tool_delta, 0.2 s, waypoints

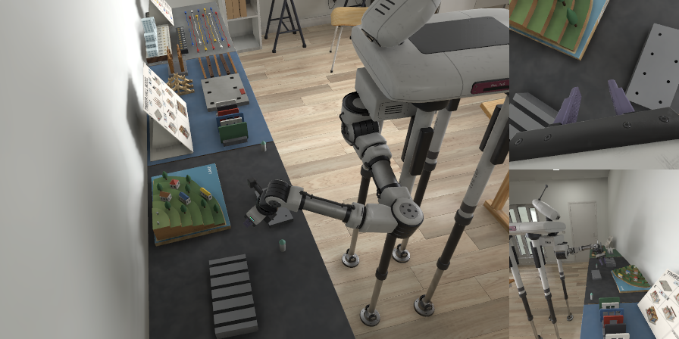R -87 993 833, -40 86 33, 64 0 77, 46. Base. Camera 1084, -5 68 73, 100 8 0

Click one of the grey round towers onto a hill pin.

R449506474496503505500 B500500500
